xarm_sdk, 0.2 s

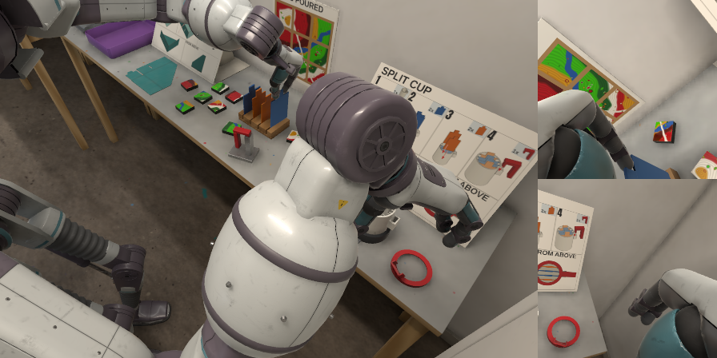R 729 -197 321, 0 0 -100, 100 0 0, 119, tips 21 -14 152, 30 130 154, 6 130 155. L 600 378 167, -16 14 -98, -67 -74 0, 8, tips 22 -38 153, 23 -78 155, 9 -55 83. Base. Camera 526 -451 746, 3 65 -76, 100 -5 0
right.set_servo_cartesian([729.2, -196.7, 321.2, -180.0, 0.1, 90.0])
right.set_gripper_position(850)
right.move_thumb(21.3, -13.6, 151.9)
right.move_index(29.9, 129.6, 153.6)
right.move_middle(5.7, 130.2, 154.5)
left.set_servo_cartesian([599.8, 378.4, 167.1, 179.8, 12.2, -42.2])
left.set_gripper_position(54)
left.move_thumb(21.6, -38.4, 152.7)
left.move_index(23.4, -78.0, 154.7)
left.move_middle(8.7, -54.8, 83.0)
base.move(0.0, 0.0, 0.0)

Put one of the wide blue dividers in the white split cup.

right.set_servo_cartesian([729.7, -196.9, 321.0, -180.0, 0.0, 90.0])
left.set_servo_cartesian([621.1, 341.1, 183.3, 179.8, 12.4, -48.2])
left.set_gripper_position(0)
left.move_thumb(22.3, -46.8, 150.5)
left.move_index(24.4, -69.8, 152.6)
left.move_middle(8.7, -54.8, 79.7)
base.move(0.0, -0.2, 0.0)
